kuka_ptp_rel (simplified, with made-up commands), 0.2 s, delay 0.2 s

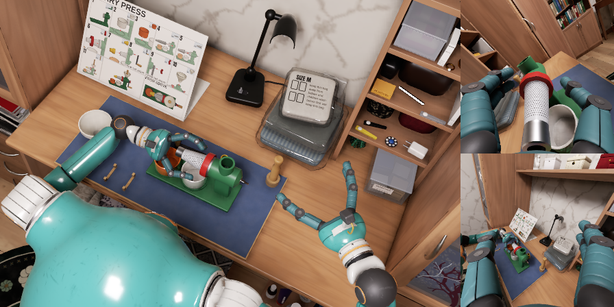R joints 12 65 72 136 122 -65 80, 311 -285 515, 66 75 -7, 74 -64 20, 126, tips 0 -75 146, 12 74 147, -12 74 147. L joints 31 28 -7 100 113 -70 -21, 437 51 162, 1 -100 -1, -77 0 -64, 75, tips 0 47 146, 12 -45 147, -12 -46 147. Torso joints 437. Base. Camera -273 -296 1442, 51 18 -84, 44 -89 8

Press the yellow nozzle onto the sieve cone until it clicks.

R: PTP_REL {A1 -0.01, A2 -0.08, A3 0.14, A4 -0.01, A5 0.08, A6 -0.10, A7 -0.02}
L: PTP_REL {A1 10.81, A2 6.53, A3 -4.73, A4 -0.93, A5 -3.04, A6 -2.70, A7 18.49}
L: GRIP(41.2)
L: SET_thumb({thumb_x 0.0, thumb_y -6.7, thumb_z 0.1})
L: SET_index({index_x 0.0, index_y 7.3, index_z 0.1})
L: SET_middle({middle_x 0.0, middle_y 8.8, middle_z 0.0})
